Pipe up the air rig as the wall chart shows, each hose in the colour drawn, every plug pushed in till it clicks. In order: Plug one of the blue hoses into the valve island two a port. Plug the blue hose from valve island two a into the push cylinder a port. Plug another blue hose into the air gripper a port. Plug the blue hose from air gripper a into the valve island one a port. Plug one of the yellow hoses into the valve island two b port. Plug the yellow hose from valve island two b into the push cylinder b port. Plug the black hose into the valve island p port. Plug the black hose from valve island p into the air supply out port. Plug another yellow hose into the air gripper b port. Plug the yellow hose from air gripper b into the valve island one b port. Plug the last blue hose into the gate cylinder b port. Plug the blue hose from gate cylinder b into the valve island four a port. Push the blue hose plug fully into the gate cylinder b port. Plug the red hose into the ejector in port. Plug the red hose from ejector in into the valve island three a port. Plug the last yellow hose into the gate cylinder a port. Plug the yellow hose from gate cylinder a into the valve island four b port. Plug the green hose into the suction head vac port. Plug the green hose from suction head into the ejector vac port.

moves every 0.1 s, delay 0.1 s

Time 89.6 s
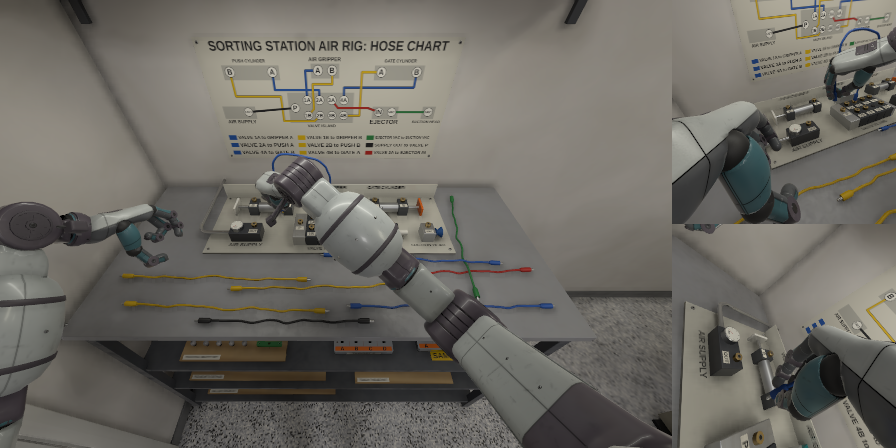C545 R459634401506592538427478565000t520549652i535571656m508560652e563633304 L396632353541591502494505400035t524480640i523403641m508446593e375642231 E500545

R502507540498507501500t504519493i496487495m500494497e484488512 L475522488501495511500
R501511547t504521492i496485494m499493496 L481517491500496509500
R500513545 L489511494500498506500
R501512540
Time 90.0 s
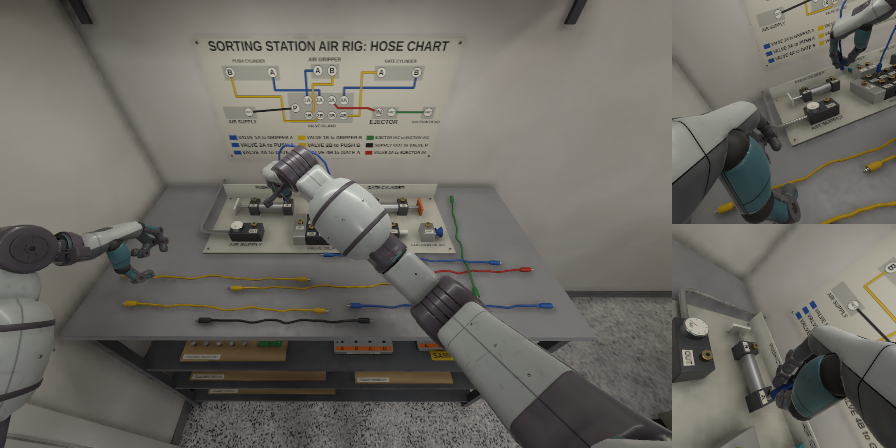C545 R459637417508593535434479572000t520549652i535571656m508560652e556628309 L386641349527596505499505400035t524480640i523403641m508446593e374642220 E500545

R501509531
R500506523
R500504513
L500500500
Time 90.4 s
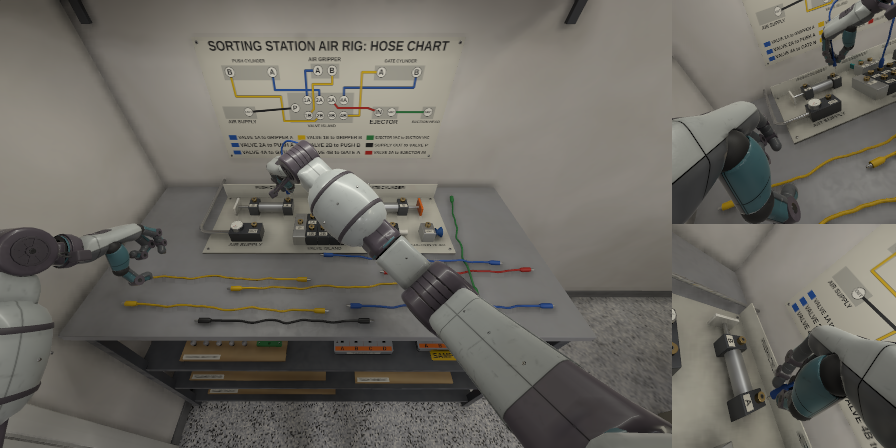C545 R459641429508593535433479572000t519549652i535571655m508560652e552622314 L385641348526596505499505400035t524480640i523403641m508446593e374641218 E500545

Rt504520493i496486495m500494497
Rt504514495i497489496m500496498
R500500500
hold
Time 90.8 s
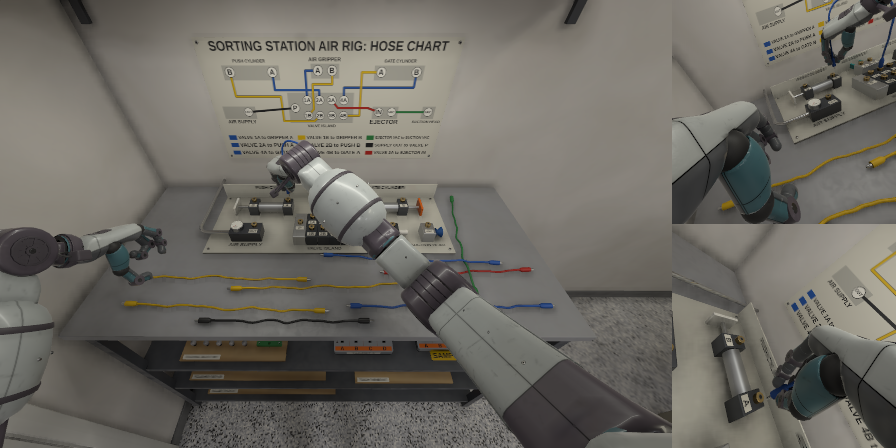C545 R459641430508593535433479571000t520549652i535572656m508560652e551622314 L385641349526596505499505400035t524480640i523403641m508446593e374641219 E500545

hold
hold
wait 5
R500501499500500501500
R499502498500500502500
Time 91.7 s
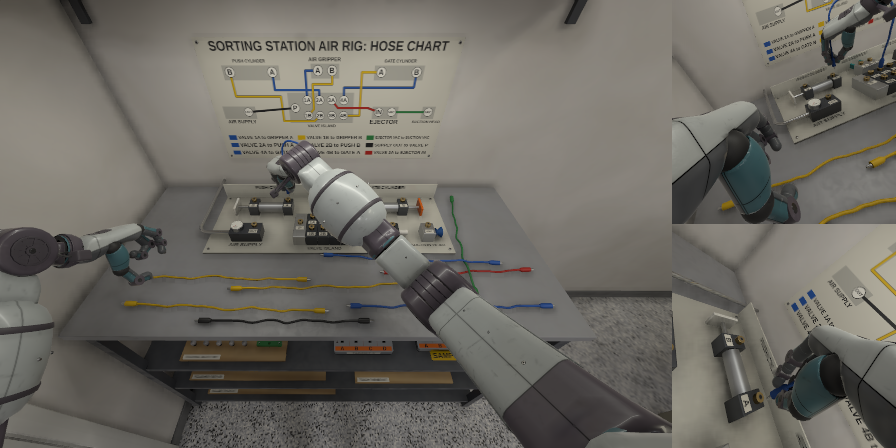C545 R459641430508593535433479571000t520549652i535572656m508560652e552622314 L385641349526596505499505400035t524480640i523403641m508446593e374641219 E500545

R499503496501500503500
R500503495501500504500
R500505495501500504500
R500504496501500504500
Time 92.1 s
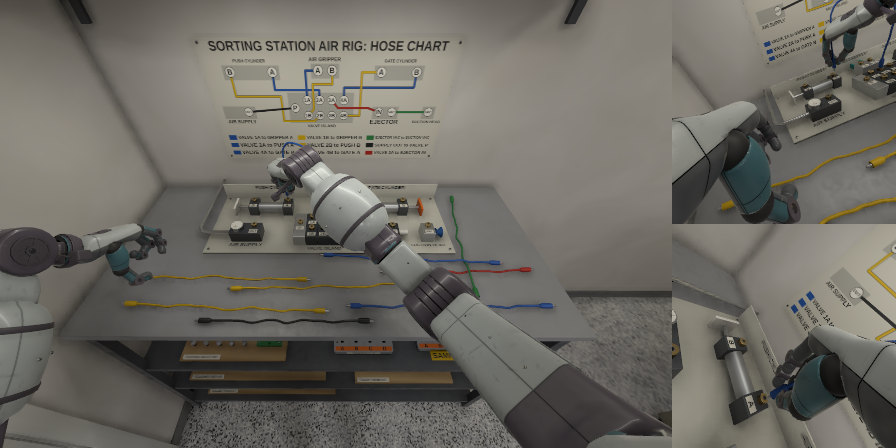C545 R459642428504593536434475571000t520549652i535572656m508560652e553624312 L385641348526596505499505400035t524480640i523403641m508446593e374641219 E500545

R499503499
R500503501
R499503503
R500503503
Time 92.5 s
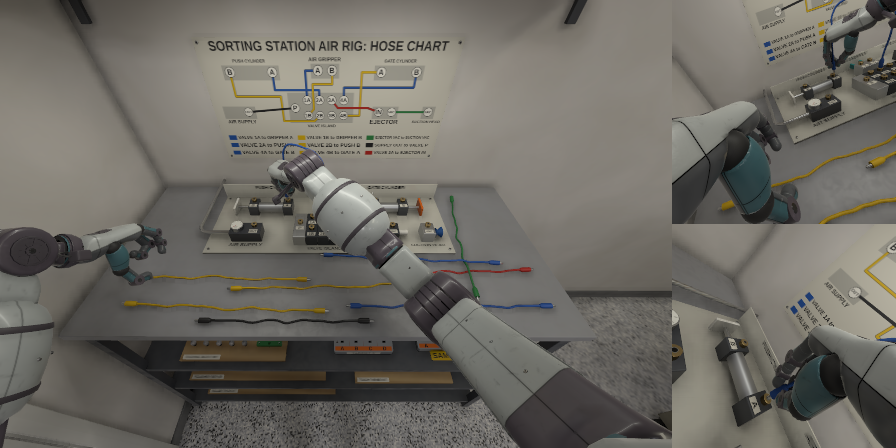C545 R458643428501593537435473571000t520549652i535572656m508560652e553626310 L385641349526596505499505400035t524480640i523403641m508446593e374641219 E500545

R500502503
R500502502
R500502502
R500502503
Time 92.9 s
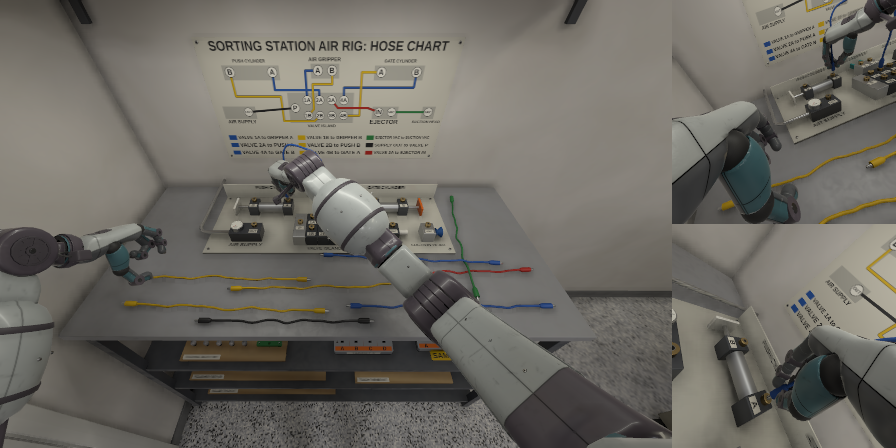C545 R458645429501593537435473571000t520549652i535572656m508560652e553626311 L385641349526596505499505400035t524480640i523403641m508446593e374641219 E500545

R500502503
R500502503
R500502503
R500503503
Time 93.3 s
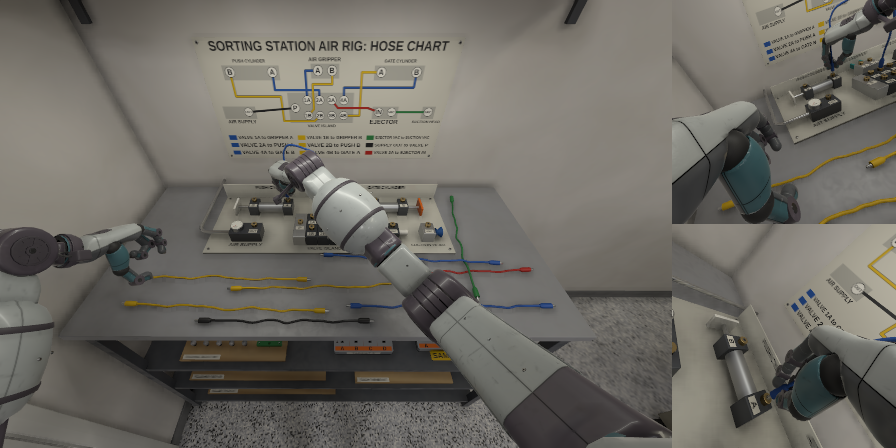C545 R458645430501593537435473571000t520549652i535572656m508560652e552626311 L385641349526596505499505400035t524480640i523403641m508446593e374641219 E500545

R500503503t503516495i497488496
R500503503
R500500499t504519493i496486495m500494497
hold
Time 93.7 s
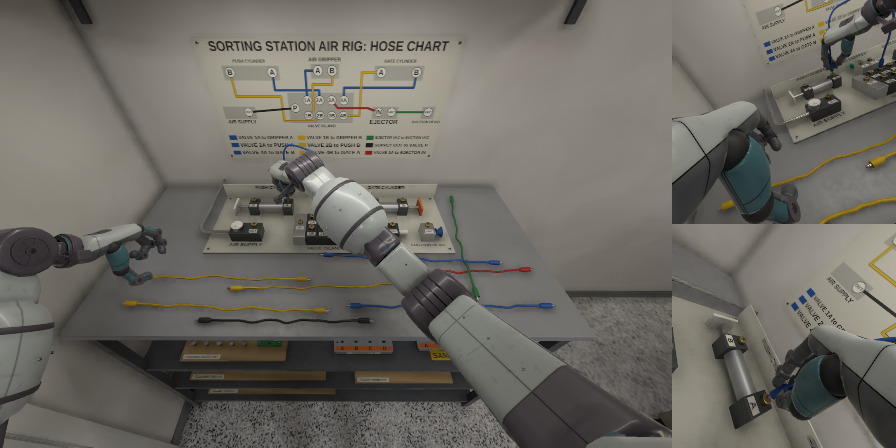C545 R458646431501593537435473571000t520549652i535572656m508561653e552625312 L385641349526596505499505400035t524480640i523403641m508446593e374641219 E500545

hold
hold
hold
hold
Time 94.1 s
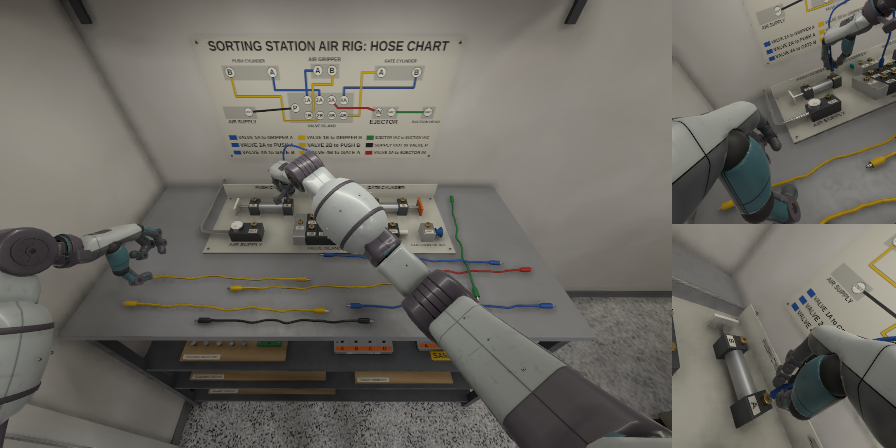C545 R458646430501593537435473571000t520549652i535572656m508560652e552625311 L385641349526596505499505400035t524480640i523403641m508446593e374641219 E500545

R501501501t503514495i497488496m500496498
R500502501
R500504500t503516495m500495498
R500506499t503518493i497486495m499494497
R501506500t504521492i497485494m499493496
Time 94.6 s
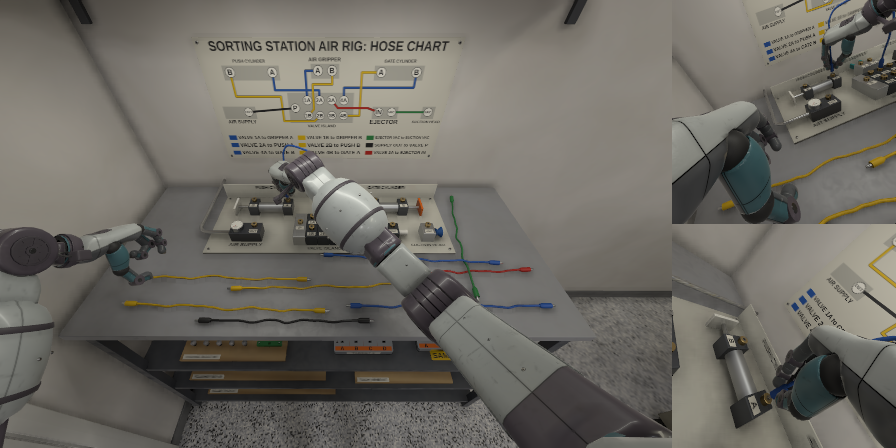C545 R458646431501593537435472571000t520549652i534572656m509561653e552625311 L385641349526596505499505400035t524480640i523403641m508446593e374641219 E500545

Rt504522492i497484494m499492496
hold
hold
hold
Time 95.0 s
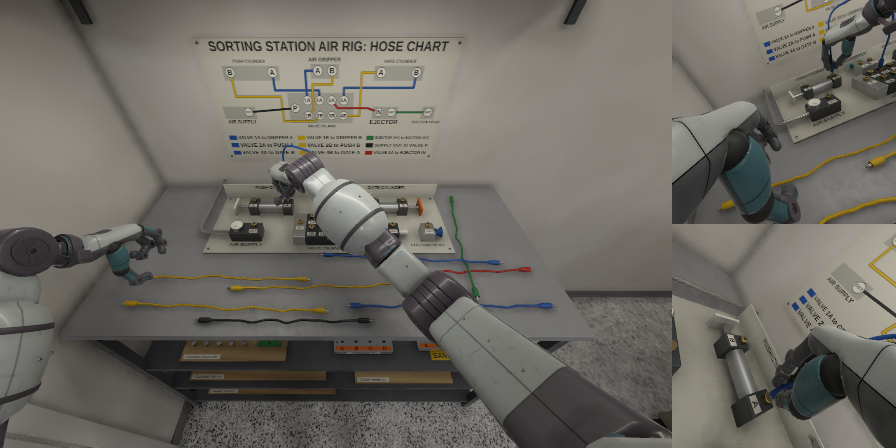C545 R458646430501593537435472571000t520549652i536571655m509561653e552626311 L385641349526596505499505400035t524480640i523403641m508446593e374642219 E500545

hold
R501504499502500502500t504526489i495483494m498490495
R502504499504500505500t506535483i494478491m497486492
R502506499t506536482m498485491
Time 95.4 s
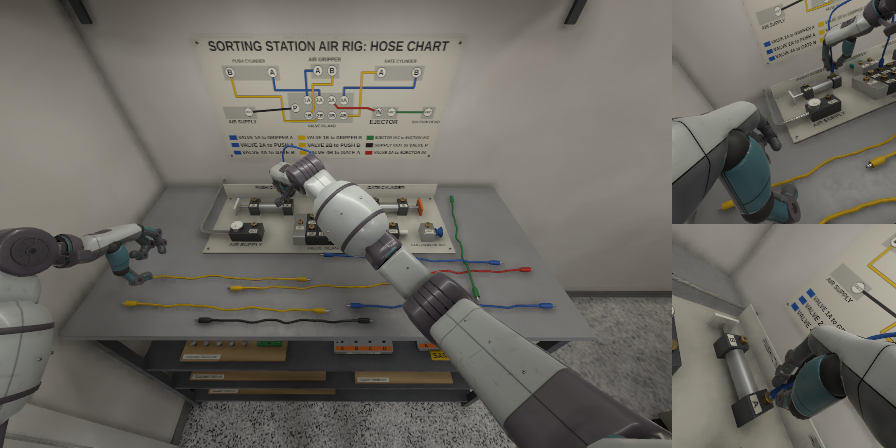C545 R458647430499592539436470570000t520550652i536571656m509560653e553627310 L385641349526596505499505400035t524480640i523403641m508446593e374641219 E500545

R501508500i494477490
R500510500t506536482
R500511500
R500513501
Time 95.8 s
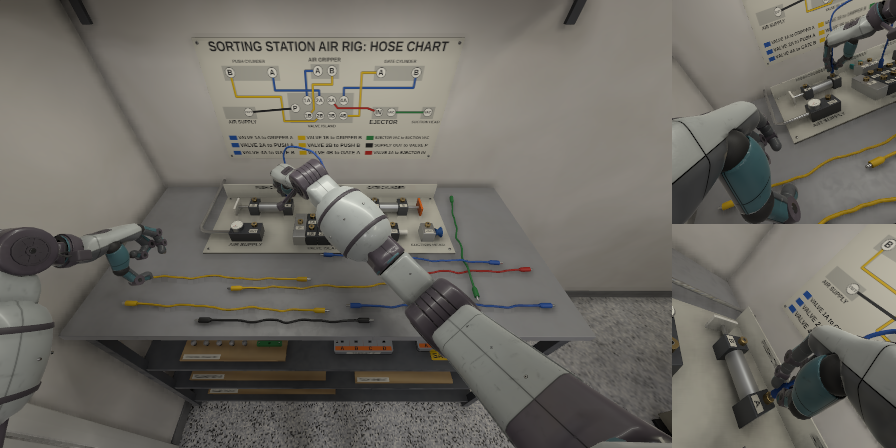C545 R459647430496591541437466570000t519552652i537570655m507560652e554629308 L385641349526596505499505400035t524480640i523403641m508446593e374642219 E500545

R501514501
R501514501
hold
hold
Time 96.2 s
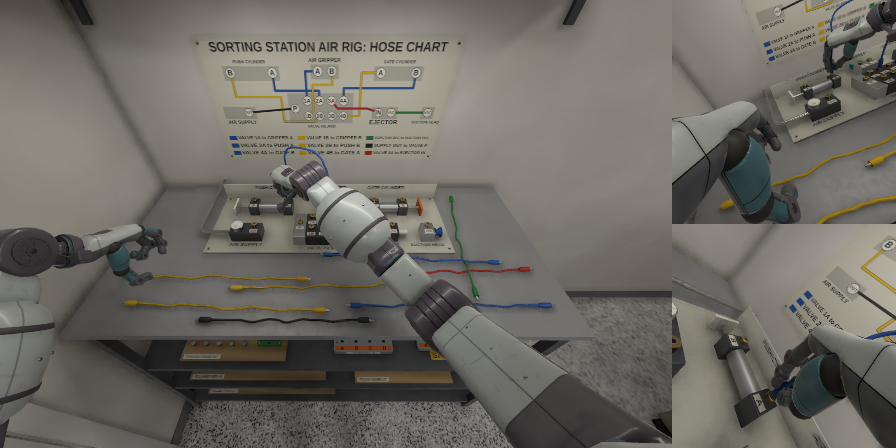C545 R458648430496591541437466569000t519553651i537570655m507560653e553629309 L385641349526596505499505400035t524480640i523403641m508446593e374642219 E500545

R501512501502500501500
R502513500504500502500
R502513500
R501511501
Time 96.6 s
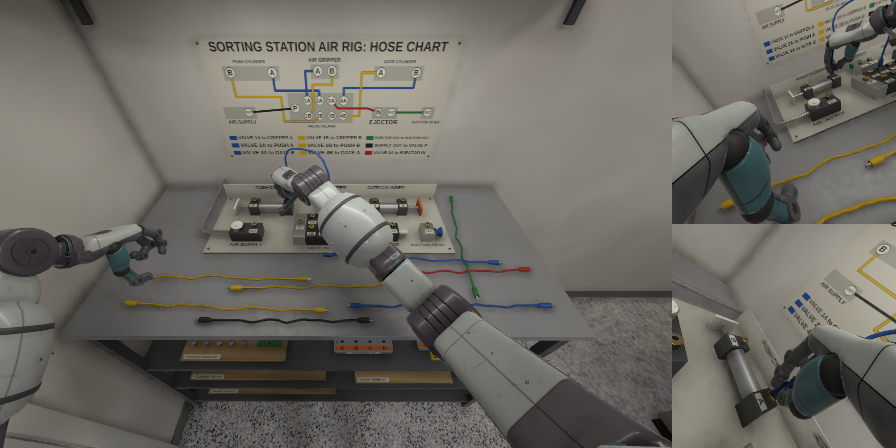C545 R459649430494589545437462568000t519553651i537569655m507560653e555631306 L385641349526596505499505400035t524480640i523403641m508446593e374642219 E500545

R501509502
R501510502
R501511502
hold
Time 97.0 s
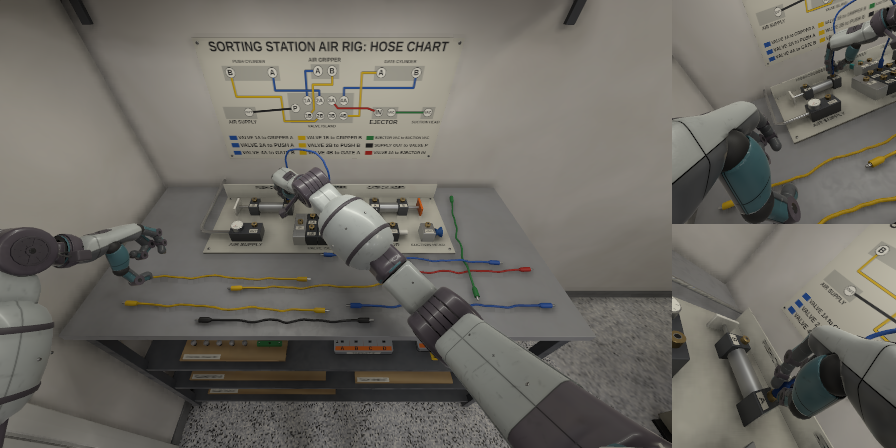C545 R459649430494589545437461568000t519553651i537569655m507560653e555632306 L385641349526596505499505400035t524480640i523403641m508446593e374642219 E500545

hold
R501507502t507529487i494482493m500487493 Lt500497494i501504494
R501503502t504510495i496493496m501500497 Lt500493493i501507494
R500503502t502488501i497507499m501517502 Lt500490494i501509495
Rt501480502i497511499m501516501 Lt500490498i501510499
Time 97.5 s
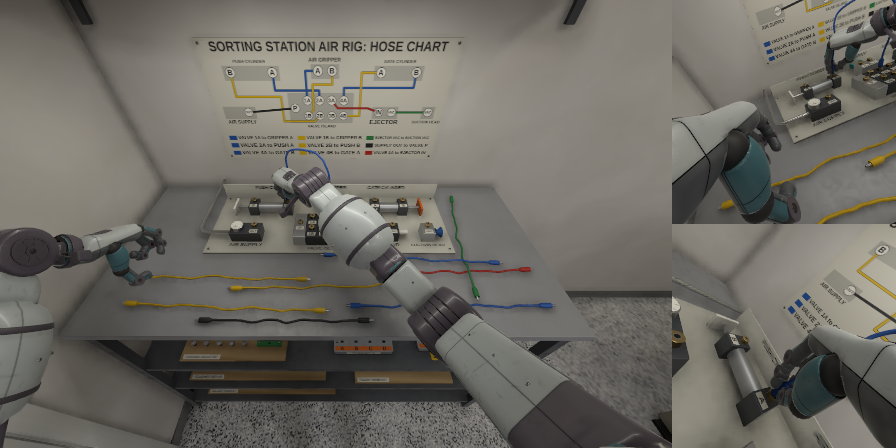C545 R459649429494589545437462568000t520552651i538570655m508561653e555632305 L385641349526596505499505400030t524477635i524407637m508446593e374641219 E500545

Rt501479503i498513500m501519503 Li501510500
Rt500487501i499510500m501517501 Li501505500
Rt500497500i498504500m501513500 Lt501499500i501504500
R500500499500499500500i499499500m501509500
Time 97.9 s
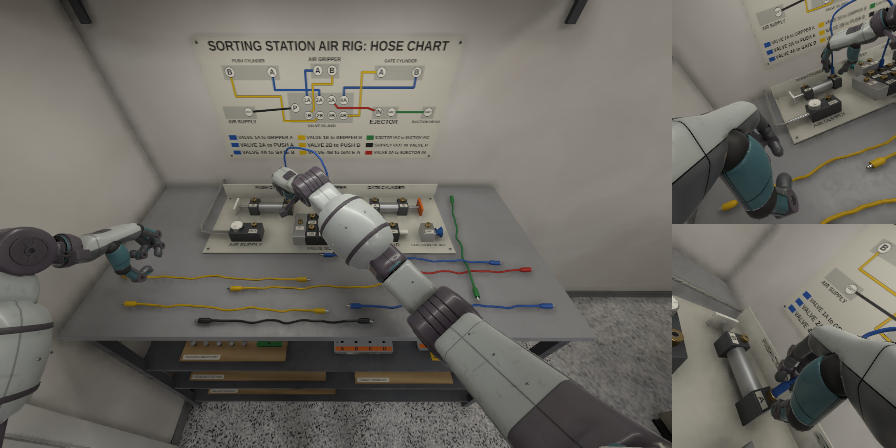C545 R459650430494589544437462568030t521533653i535583654m509582654e555632305 L385641348526596505499505400015t524467633i526418636m508446593e374641219 E500545

R499491499500494500500m500502500 Lt500498500
R497482498500489500500m500496500 Lt500497500
R495476495499485500500m499493500 Lt500501500i500501500
R493478491499482501500 Lt500498499i500504499m500500499
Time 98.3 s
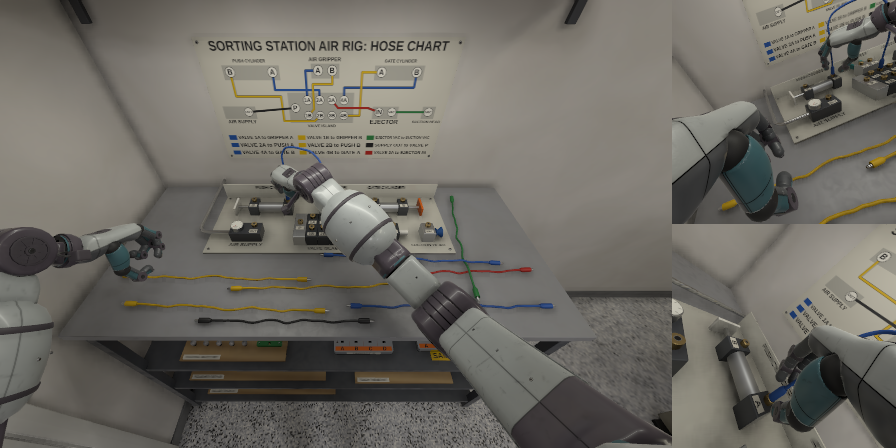C545 R458646429491589545432462563032t521533653i534583654m510588654e558629308 L386641349526596505499506400012t524465634i526420636m508446593e374641219 E500545

R489481487499480501500 Lt500499500i499500500m501500500
R487486482499480501500 Lt500499499i500501499m501500500
R487489474499482501500 Lt500498500i500498500m500500501
R489491466499485501500 Li500499500
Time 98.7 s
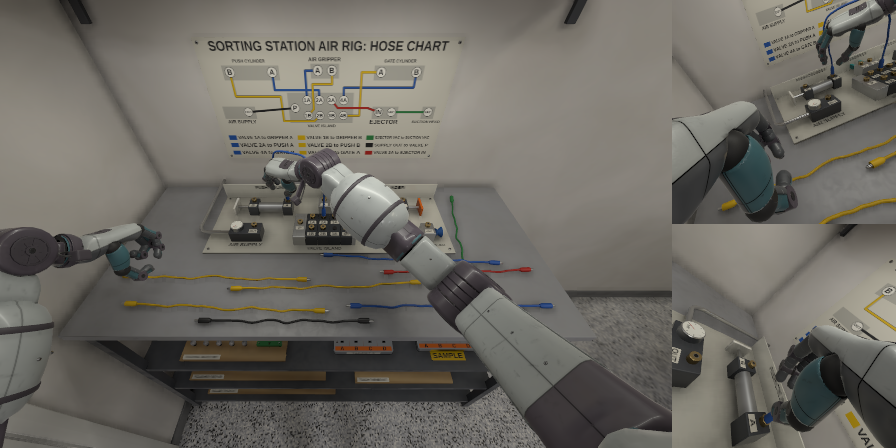C545 R453638424480589541418462543029t521533653i534583654m509583654e565621314 L385641349526596505499505400010t524464633i526422635m509446593e374641219 E500545

R493492455
R498494447499496500500
R502495442499497498500
R506493443499497495500
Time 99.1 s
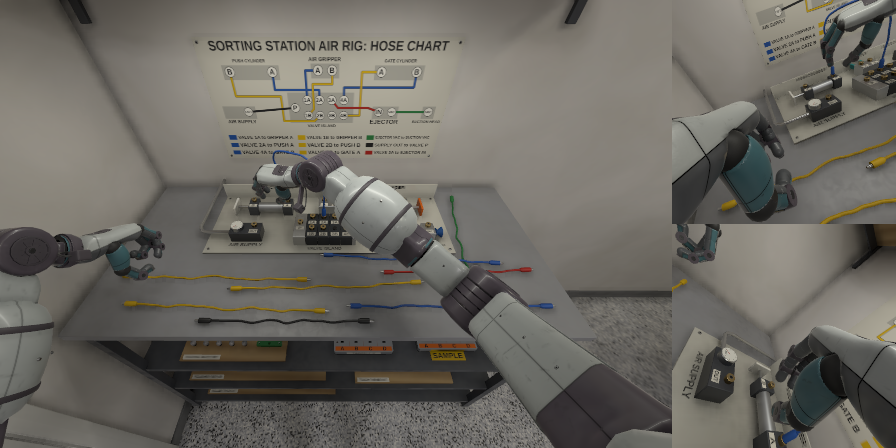C545 R450634406475589538413462532029t521533653i534583654m509583654e572624310 L385641348526596505499505400009t524463633i526421635m509446593e374641218 E500545

R509492444499496493500
R512492445499495492500 L502501500
R518492448499495491500 L516501499500500501500
R525492452499495492500 L532501497500500503500
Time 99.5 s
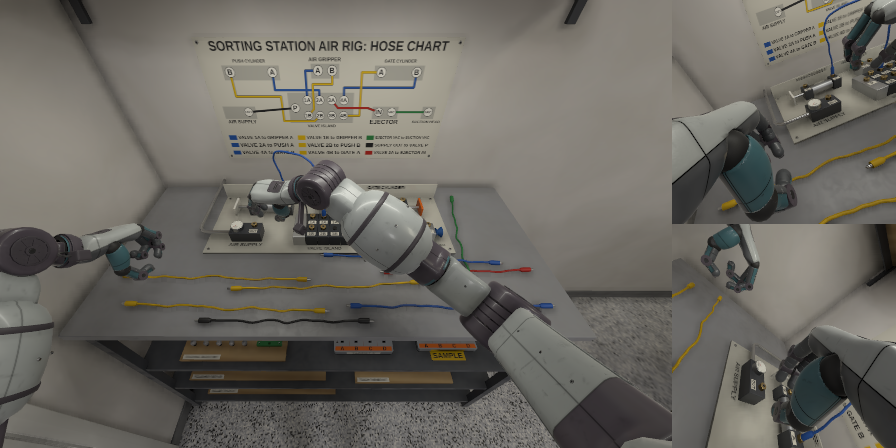C545 R454631384480591537409469527029t521533653i534583654m509583654e582627305 L386641349526596505499505400009t524463633i526421635m509446593e374642219 E500545

R537493463499496493500 L546501496500500504500
R548495475499497494500 L552500496500500504500
R555496485499497496500 L556500496500500504500e517512508
R557497491498498497500 L557501497500500504500
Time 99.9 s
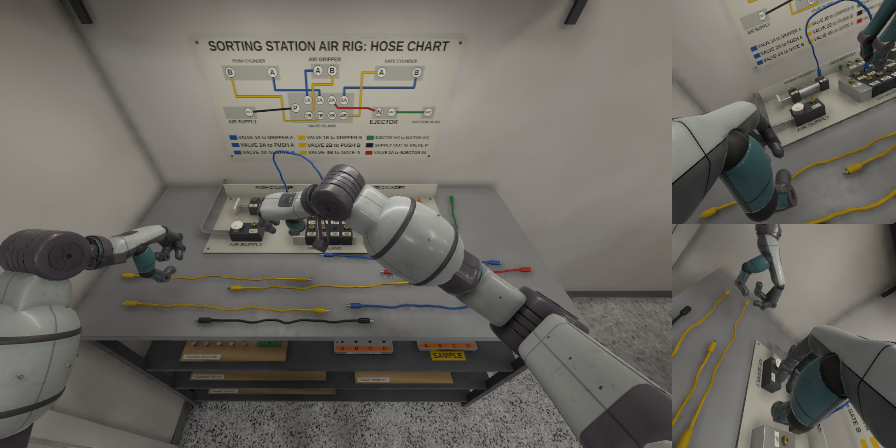C545 R468628368488592537405478522029t521533653i534583654m509583654e596625301 L402641347522597505499506400009t524463633i526421635m509446593e378644219 E500545

R557498493498498497500 L558501496499500504500
R557497494499498497500 L557500496500500504500
R557498493499498497500 L557500495500500504500
R558497493499499497500 L557501495500500504500
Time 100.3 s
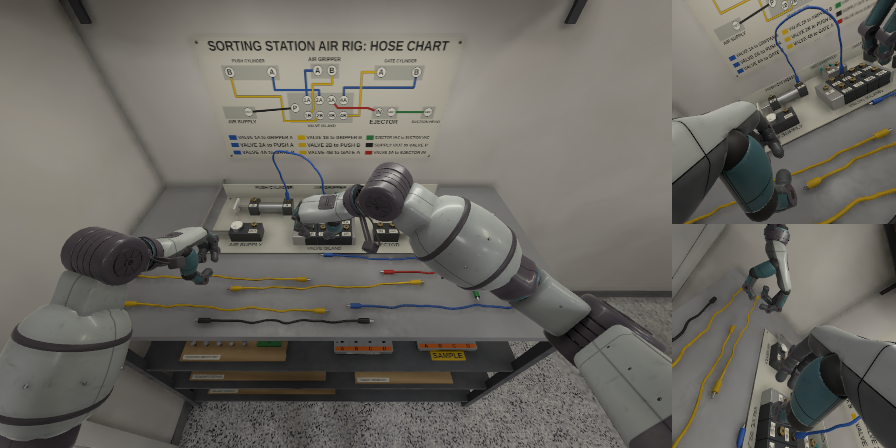C545 R491627364490593536403482519029t521533653i534583654m509583654e616619293 L425642346516599505499505400009t524463633i526421635m509446593e385649224 E500545

R557497493499499497500 L558500496500500504500e530514522
R557497494500498497500 L558501496500500504500
R557498493500498497500 L558501496500500504500
R557498493499498497500 L557501496499500504500
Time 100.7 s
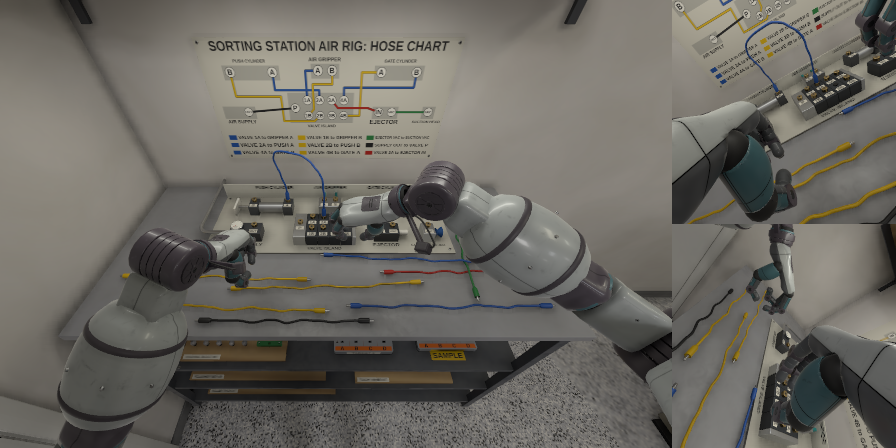C545 R515626361493593536402486517029t521533653i534583654m509583654e635611282 L449642344510599505499506400009t524463633i526421635m508446593e397655233 E500545

R557497493499499497500 L557501496499500503500
R556497493499499497500 L557502496500500502500
R556497493500498497500 L556503496
R556497493500498497500 L556503495500500501500
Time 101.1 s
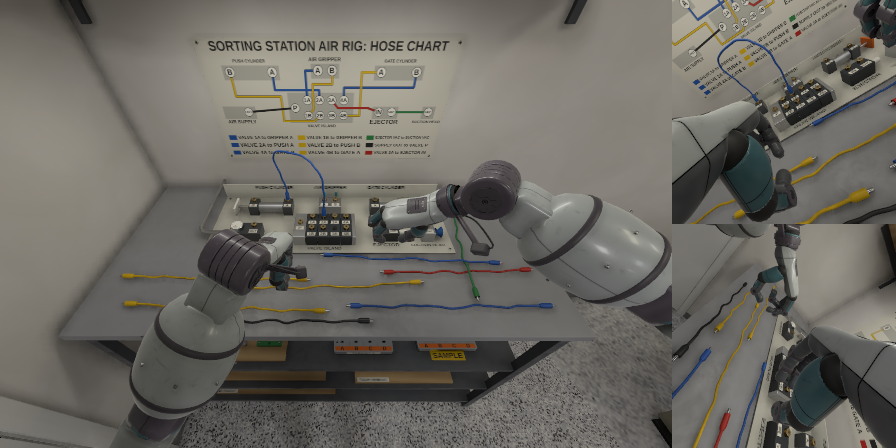C545 R538625358496593536402490515029t521533653i534583654m509583654e651599268 L472643343505600505500505400009t524463633i526421635m508446593e412659242 E500545

R557497493500499497500 L557504495
R556498493499499497500 L557504496500500501500e529501522
R556498493499498497500 L557504496e520496528
R556497493 L555505497500500501500e526497524
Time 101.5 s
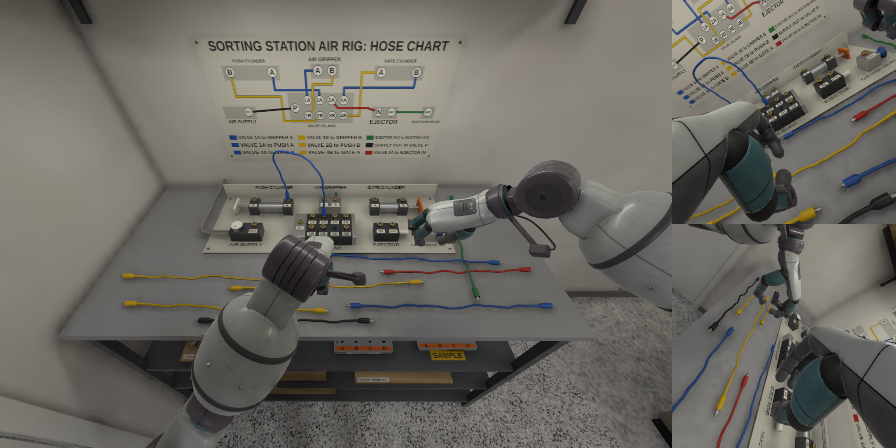C545 R561623356499593536401494513029t521533653i534583654m509583654e663584253 L496644341504600505500505400009t524463633i526421635m508446593e427661250 E500545

R556497493500499497500 L555505496e538500516
R556497493500499497500 L557504495e543500512
R556498492499498497500 L557503495500501501500
R555497493500498497500 L556503496
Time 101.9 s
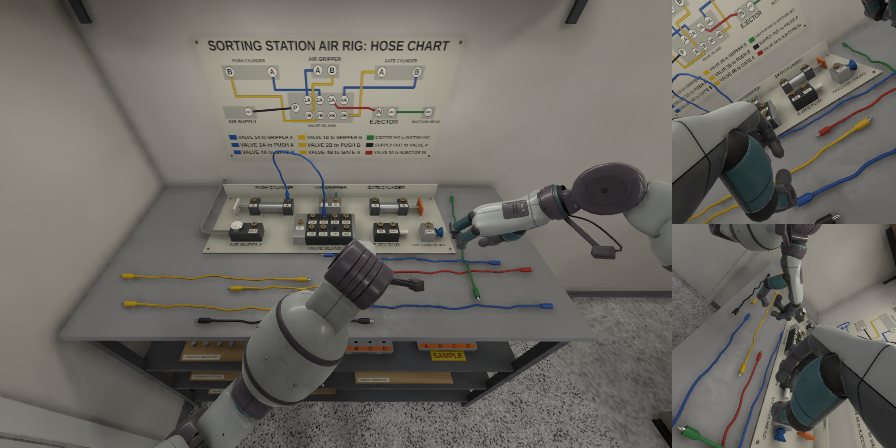C545 R585622352502593536401498511029t521533653i534583654m509583654e671567239 L519646339502600505500505400009t524463633i526421635m508446593e441661258 E500545

R551498494 L551504497500500501500
R546498494500499498500 L546503497e528493514
R540498495499499498500 L538502497e514489523
R533498496499499498500 L529502498e505489525
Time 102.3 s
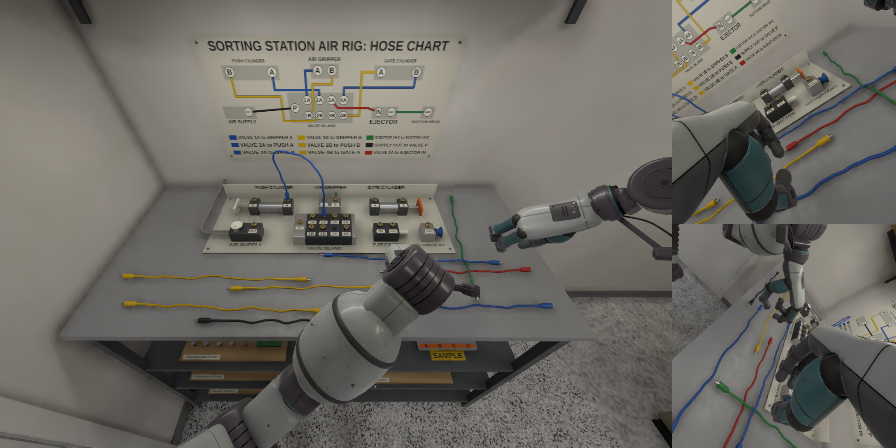C545 R606621350503593537400500508029t521533653i534583654m509583654e673550230 L540648338500600505500505400009t524463633i526421635m508446593e457659262 E500545

R520500498 L516502499e502494515
R507500499500500499500 L506500500
hold
hold
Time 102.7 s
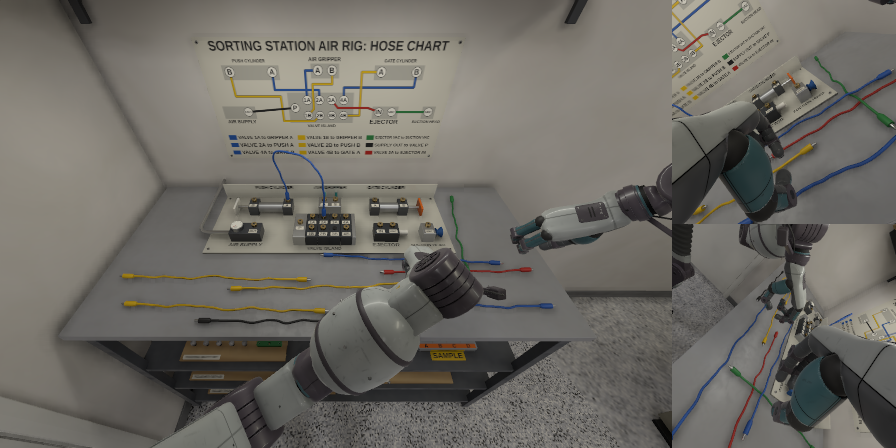C545 R615621349505593536400502507029t521533653i534583654m509583654e674544228 L549648337500600505500505400009t524463633i526421635m508446593e458656269 E500545

hold
hold
L500512499500500501500
L499524499
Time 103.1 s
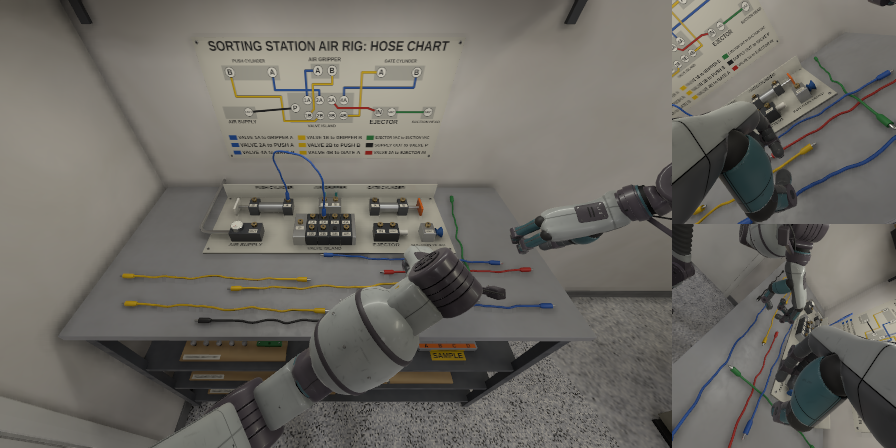C545 R615621349505593536400502507029t521533653i534583654m509583654e674544228 L549648337501600505500505400009t524463633i526421635m508446593e459656269 E500545

L499534499500499500500
L499535499e488506486
L499534498500499500500e488505488
L499528499
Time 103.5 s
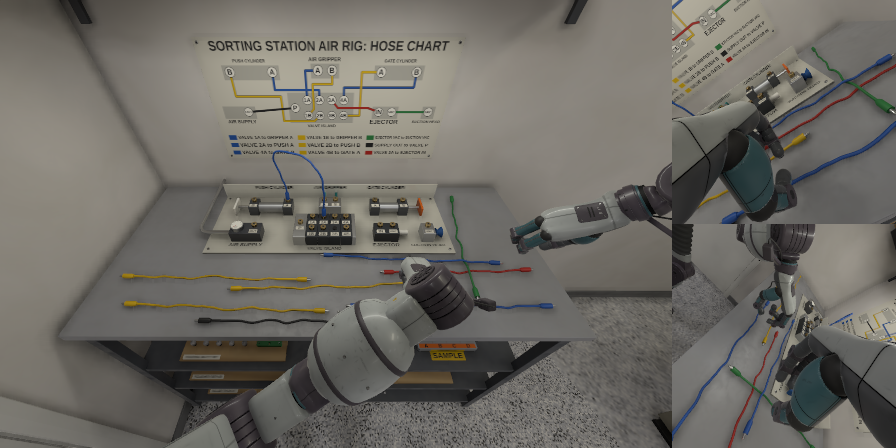C545 R615621349505593536400503507029t521533653i534583654m509583654e674544228 L548660337500600505501505400009t524463633i526421635m508446593e455658264 E500545

L500522500
L500517500
L500509500
hold
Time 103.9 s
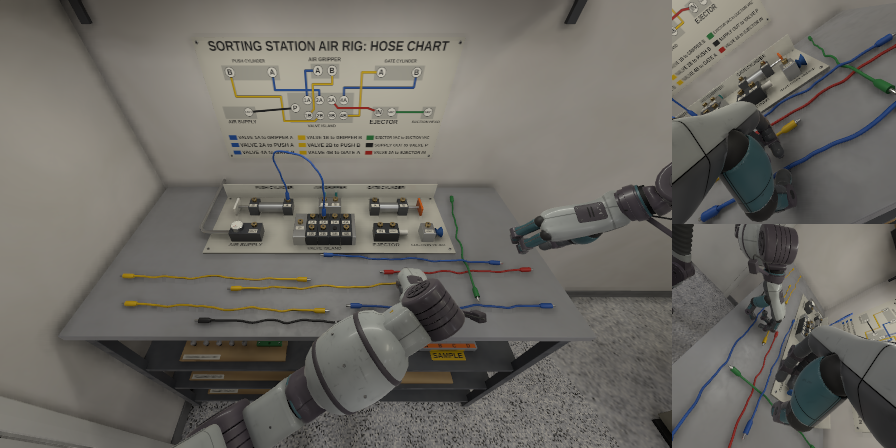C545 R615621349505593536400503507029t521533653i534583654m509583654e674544228 L548670337499600505501505400009t524463633i526421635m508446593e452660261 E500545

hold
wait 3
L501499500
hold
hold
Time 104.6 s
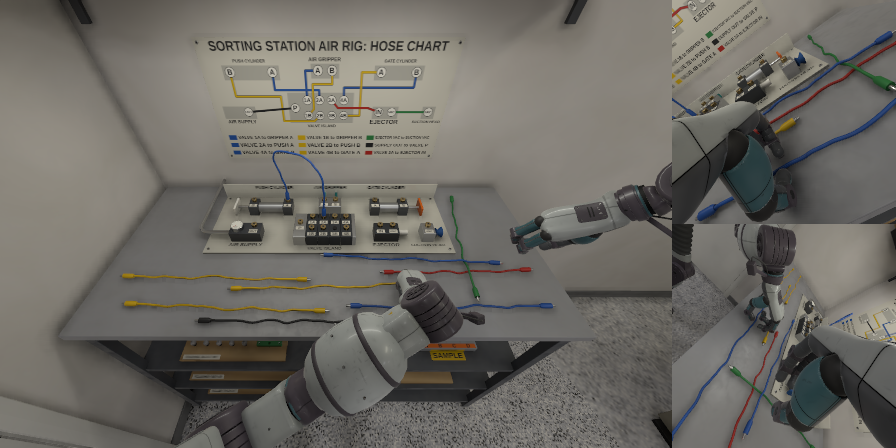C545 R615621349505593536400503507029t521533653i534583654m509583654e674544228 L548671337500600505501505400009t524463633i526421635m508446593e452660260 E500545

hold
L500501500
L500502500
L500503500
L500504500
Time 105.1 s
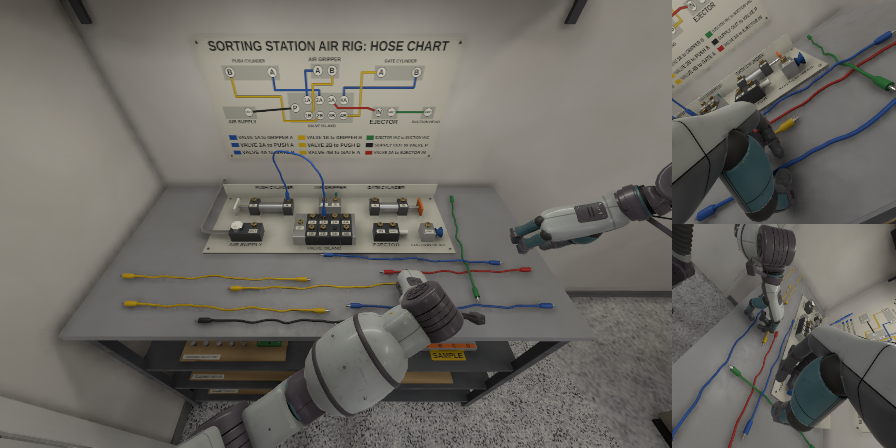C545 R615621349505593536400503507029t521533653i534583654m509583654e674544228 L548671337500600505501505400009t524463633i526421635m508446593e452660260 E500545

L500505500
L500500500
hold
Lt500501501
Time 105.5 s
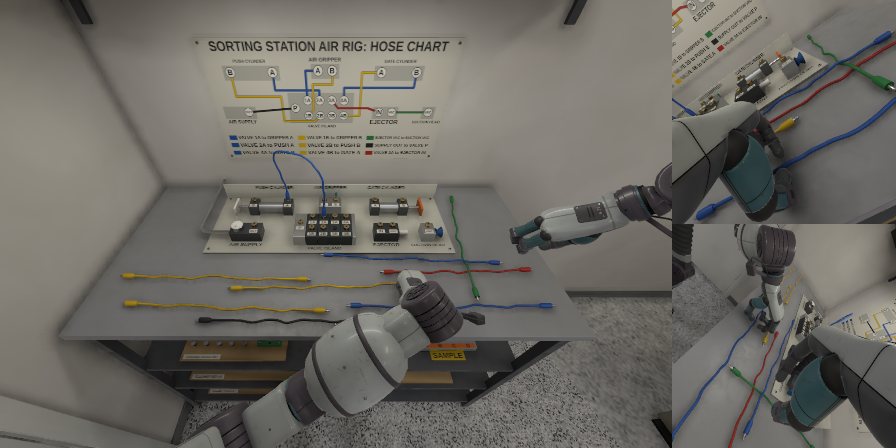C545 R615621349505593536400503507029t521533653i534583654m509583654e674544228 L548671337500600505501505400009t524462633i526421635m508446593e452660260 E500545

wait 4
L500501500
hold
hold
L500502500t499501501
L500503500
hold
hold
Rt500495500i500505500m500504500 Lt500498500i500503500
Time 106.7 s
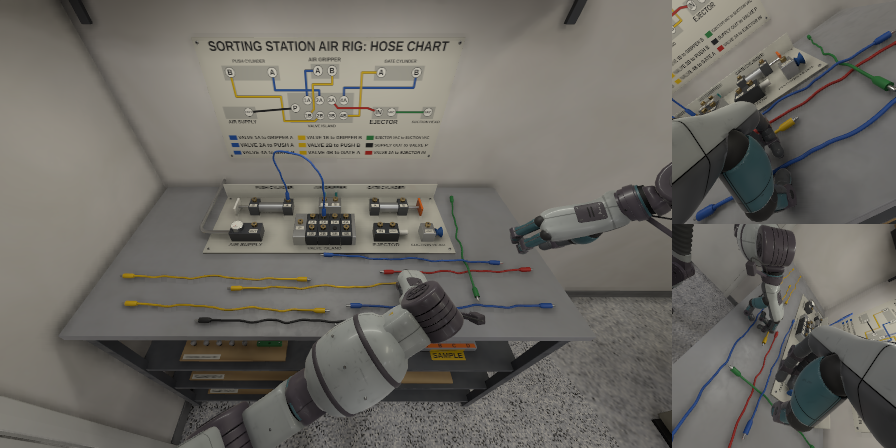C545 R615621349505593536400503507029t521533653i534583654m509583654e674544228 L549671337500600505501505400009t524462633i526421635m508446593e452660260 E500545

Rt500492500i500508500m500508500 Lt500496500i500505500
hold
L499503501i500505500
Lt500498501i500504501
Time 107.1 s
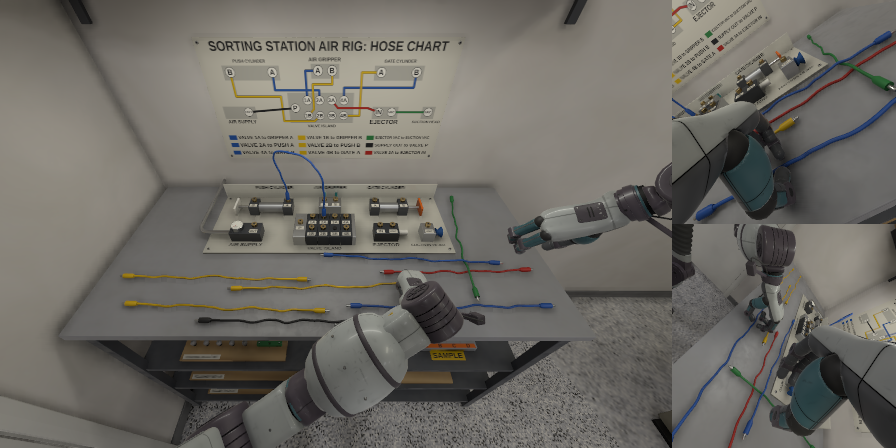C545 R615621349505593536400503507044t521526653i534590654m509590654e674544228 L548671337500600505501505400003t524459633i527425635m509446593e452660260 E500545

Lt500498501i500504501
Lt500497501i500504501
L500503500t500496500i501505500
Lt500496500i501505500
